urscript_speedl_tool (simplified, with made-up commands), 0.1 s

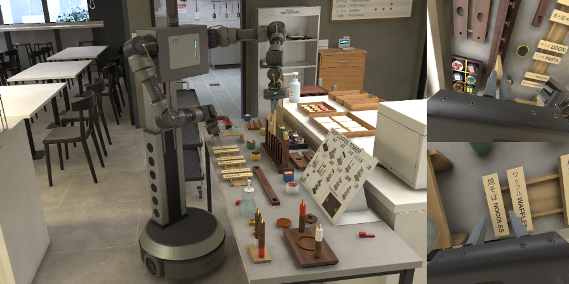R 13 802 2164, 33 94 4, 14 0 -99, 48. L 312 591 2063, 0 100 0, -99 0 -12, 8. Base. Camera 855, -1 35 94, 100 3 0

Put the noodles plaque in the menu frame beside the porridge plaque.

right: speedl(in_tool([0.000, 0.006, 0.086, 0.00, 0.00, 0.00]), a=5)
right: rq_move(144)
left: speedl(in_tool([0.000, -0.004, 0.132, 0.00, 0.00, 0.00]), a=5)
left: rq_move(255)
set_base([0.000, 0.000, 0.00])
